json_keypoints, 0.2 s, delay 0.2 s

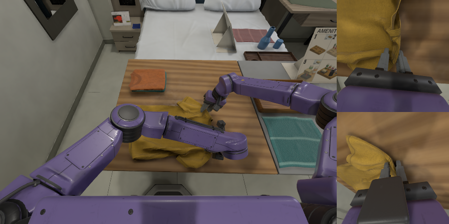R 546 -197 22, -1 29 -96, -18 -94 -28, 20. L 333 -191 23, 26 8 -96, -19 -97 -14, 24. Base. Head 0 57. Camera 120 0 666, 54 0 -84, 0 -100 0
{"right": {"points": [548.1, -231.4, 136.9, 550.0, -178.2, 27.5, 542.7, -216.1, 16.4]}, "left": {"points": [301.4, -200.7, 138.8, 328.8, -212.4, 20.4, 337.2, -169.3, 26.4]}, "base": [0.0, 0.0, 0.000], "head": [-0.001, 0.999]}

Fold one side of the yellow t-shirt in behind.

{"right": {"points": [549.2, -246.2, 145.5, 552.1, -182.5, 39.2, 540.6, -241.3, 22.0]}, "left": {"points": [300.5, -206.2, 147.5, 326.2, -226.9, 27.9, 338.2, -166.0, 36.4]}, "head": [-0.002, 0.998]}
